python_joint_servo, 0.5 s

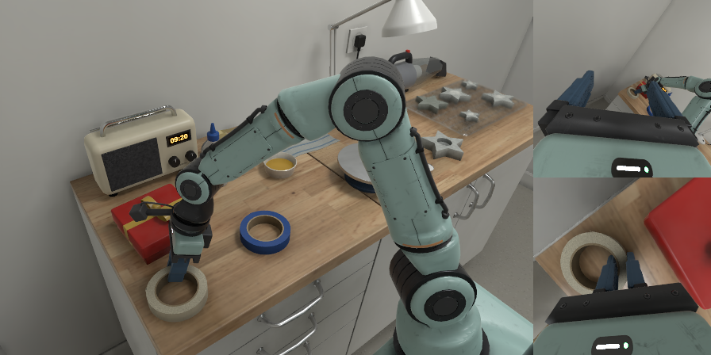R joints 32 2 -17 112 5 32 145, 238 -513 891, 27 -11 -96, -36 -93 0, 19. L joints -42 -41 -13 132 36 26 135, 227 69 1233, 56 -81 -14, -74 -57 36, 94. Torso joints 283. Camera 399 -19 1510, -48 -63 -61, -81 59 3
right.servo_j([0.555, 0.028, -0.302, 1.947, 0.081, 0.554, 2.535])
right.gripper.move(0.019)
left.servo_j([-0.737, -0.723, -0.218, 2.301, 0.623, 0.460, 2.353])
left.gripper.move(0.094)
torso.move(0.283)

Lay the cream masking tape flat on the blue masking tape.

right.servo_j([0.584, -0.190, -0.342, 2.028, 0.020, 0.676, 2.519])
right.gripper.move(0.010)
